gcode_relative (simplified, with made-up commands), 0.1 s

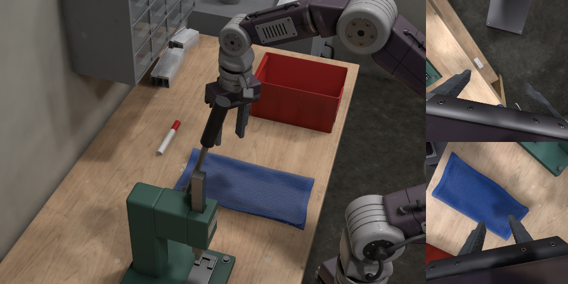R 368 -567 169, 4 -3 -100, 100 5 3, 50. L 458 -21 210, 0 0 -100, 0 100 0, 110. Camera 860 313 1031, -34 -67 -66, -90 44 2

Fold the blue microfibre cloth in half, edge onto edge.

T1 G91 G1 X-1.1 Y0.9 Z1.3 A0.4 B0.0 C0.0 S49.7
